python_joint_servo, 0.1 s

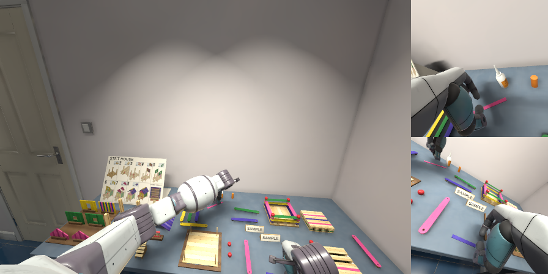R joints 54 12 -49 100 15 -80 31, 695 111 38, 1 0 -100, 93 37 0, 6, tips 24 39 133, 27 77 135, 9 54 93. L joints 64 44 -39 71 18 -91 88, 808 572 39, 0 0 -100, -22 -98 0, 7, tips 24 -38 133, 26 -77 136, 8 -54 93. Torso joints 499. Base. Camera 173 62 713, 71 64 -30, 67 -74 0
right.servo_j([0.944, 0.210, -0.855, 1.737, 0.259, -1.390, 0.542])
right.gripper.move(0.006)
right.move_thumb(0.024, 0.039, 0.133)
right.move_index(0.027, 0.077, 0.135)
right.move_middle(0.009, 0.054, 0.093)
left.servo_j([1.117, 0.759, -0.678, 1.237, 0.316, -1.592, 1.538])
left.gripper.move(0.007)
left.move_thumb(0.024, -0.038, 0.133)
left.move_index(0.026, -0.077, 0.136)
left.move_middle(0.008, -0.054, 0.093)
torso.move(0.499)
base.move(0.000, 0.000, 0.000)

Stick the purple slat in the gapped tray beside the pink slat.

right.servo_j([0.921, 0.198, -0.871, 1.709, 0.230, -1.353, 0.550])
left.servo_j([1.117, 0.726, -0.686, 1.175, 0.295, -1.546, 1.544])
left.move_thumb(0.024, -0.039, 0.133)
left.move_index(0.026, -0.078, 0.136)
